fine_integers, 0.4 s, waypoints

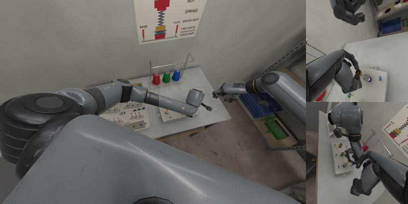R 531 -228 222, -1 -1 -100, 15 99 -1, 19, tips 17 22 107, 26 71 109, 6 44 75, -13 40 66. L 524 -106 116, 1 -1 -100, -99 16 -1, 5, tips 17 -30 108, 25 -58 109, 6 -45 63, -13 -42 57. Base. Head 22 62. Camera 110 24 741, 44 17 -88, 37 -93 0
53070,-22838,22218,-2405,-31268,91,1917,1716,2169,10730,2615,7086,10906,560,4386,7454,-1311,4026,6633,52389,-10604,11636,20367,-23915,164,541,1660,-2952,10790,2492,-5785,10908,560,-4500,6324,-1347,-4189,5670,0,0,0,3796,10827

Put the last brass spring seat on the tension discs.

53057,-22832,22267,-2406,-31266,84,1919,1717,2114,10742,2641,6995,10898,560,4388,7439,-1320,4047,6620,52517,-10520,11284,20310,-23943,203,0,1814,-3559,10571,2500,-5202,10622,560,-4508,6326,-1336,-4193,5662,2,4,-14,3793,10824
